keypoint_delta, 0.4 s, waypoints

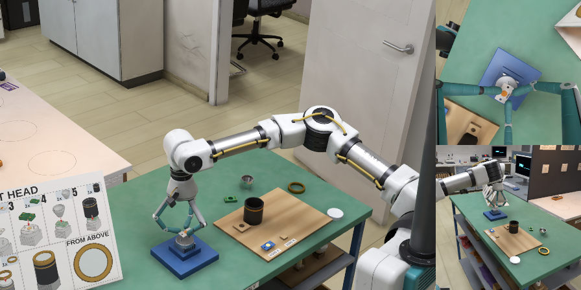R -46 1108 1356, 5 100 -5, -67 7 74, 22, tips 0 -21 167, 12 8 167, -14 8 166. Base. Camera 1170, 2 51 86, 100 -4 0

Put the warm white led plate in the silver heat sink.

R498505496487502512507499489t500505498i499497499m500497499 B500500500
